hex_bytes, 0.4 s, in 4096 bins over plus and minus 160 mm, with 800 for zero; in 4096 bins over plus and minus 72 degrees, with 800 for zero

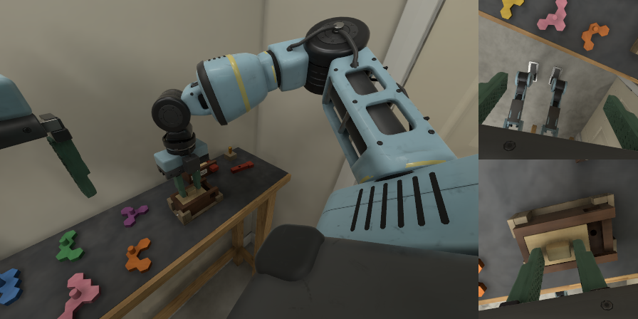R -130 324 352, 0 100 1, 71 0 70, 34. L -218 143 111, 0 100 0, 58 0 81, 110. Base. Camera 394, 0 55 83, 100 0 0

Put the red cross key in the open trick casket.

823A2B73A801803690B0B800800800800800800000800800800
